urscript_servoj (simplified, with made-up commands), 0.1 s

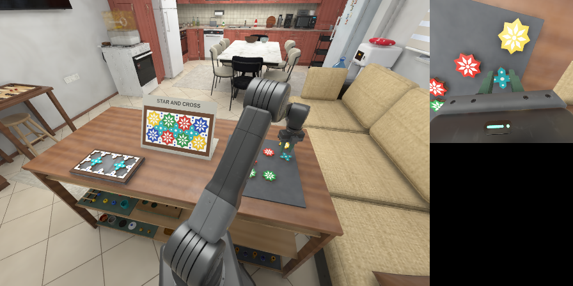R joints 47 57 53 0 70 -38, 462 -522 46, 0 0 -100, -14 -99 0, 34. Torso joints 342. Base. Camera -85 -21 633, 75 -16 -64, -21 -98 0
servoj([0.8153, 0.9902, 0.9258, 0.0013, 1.2237, -0.6706])
rq_move(177)
set_torso([0.342])
set_base([0.000, 0.000, 0.0000])

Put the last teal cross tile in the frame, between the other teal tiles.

servoj([0.8171, 0.9987, 0.9324, 0.0015, 1.2089, -0.6722])
set_base([0.000, 0.000, 0.0001])
